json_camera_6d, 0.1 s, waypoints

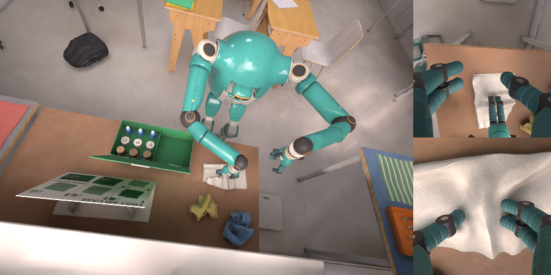R 106 209 1063, -19 41 89, 98 13 15, 43, tips 0 -30 144, 12 31 146, -12 30 145. L 341 132 966, -18 42 89, -11 89 -44, 46, tips 0 32 145, 12 -31 147, -12 -31 146. Base. Camera 1028, 18 -43 -89
{"right": {"position": [0.106, 0.209, 1.063], "rotation": [0.053, -0.901, 0.431, 0.981, 0.128, 0.147], "gripper": 0.043, "thumb": [0.000, -0.030, 0.144], "index": [0.012, 0.031, 0.146], "middle": [-0.012, 0.030, 0.145]}, "left": {"position": [0.341, 0.132, 0.966], "rotation": [0.978, 0.175, 0.115, -0.107, 0.889, -0.445], "gripper": 0.046, "thumb": [0.000, 0.032, 0.145], "index": [0.012, -0.031, 0.147], "middle": [-0.012, -0.031, 0.146]}, "base": [0.000, 0.000, 0.000]}

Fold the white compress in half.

{"right": {"position": [0.105, 0.210, 1.064], "rotation": [0.052, -0.901, 0.430, 0.980, 0.129, 0.152], "gripper": 0.038, "thumb": [0.000, -0.029, 0.145], "index": [0.012, 0.026, 0.146], "middle": [-0.012, 0.025, 0.146]}, "left": {"position": [0.340, 0.132, 0.966], "rotation": [0.976, 0.186, 0.118, -0.113, 0.884, -0.453], "gripper": 0.046, "thumb": [0.000, 0.032, 0.145], "index": [0.012, -0.031, 0.147], "middle": [-0.012, -0.031, 0.146]}, "base": [0.000, 0.000, 0.000]}
